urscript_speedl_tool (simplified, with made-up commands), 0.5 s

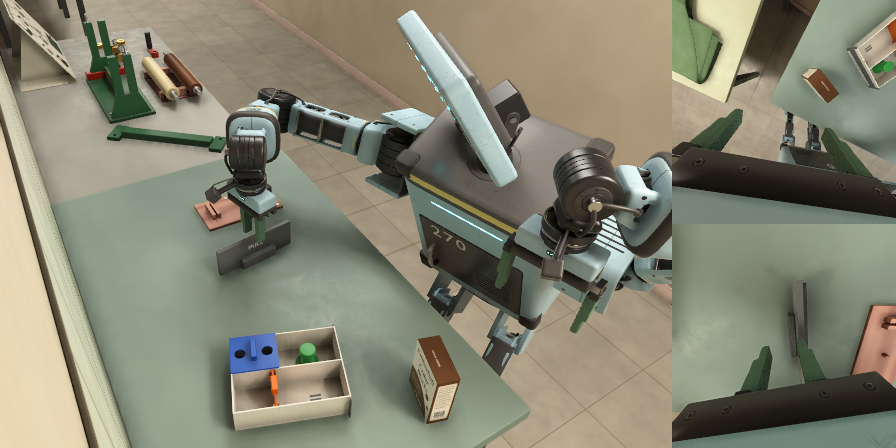R -153 799 924, 0 100 -1, -71 0 70, 35. L 321 580 536, 0 100 0, -72 0 69, 110. Base. Camera 1843, 3 64 77, 100 -4 0

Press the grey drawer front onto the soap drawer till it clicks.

right: speedl(in_tool([-0.034, 0.041, 0.036, 0.00, 0.00, 0.22]), a=5)
right: rq_move(173)
left: speedl(in_tool([0.000, 0.000, 0.000, 0.00, 0.00, 0.00]), a=5)
left: rq_move(0)
set_base([0.000, 0.000, 0.000])
